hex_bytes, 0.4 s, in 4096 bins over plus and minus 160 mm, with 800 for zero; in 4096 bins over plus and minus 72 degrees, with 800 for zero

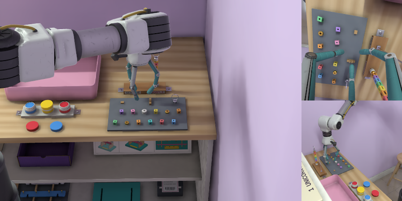R -61 1170 1383, 0 100 0, 36 0 93, 48, tips 0 -31 199, 26 15 199, -26 15 199. Base. Camera 1231, -1 66 75, 100 2 0

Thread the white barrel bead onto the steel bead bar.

7AE7448377FA803443BA4800800800800800800800800800800800800
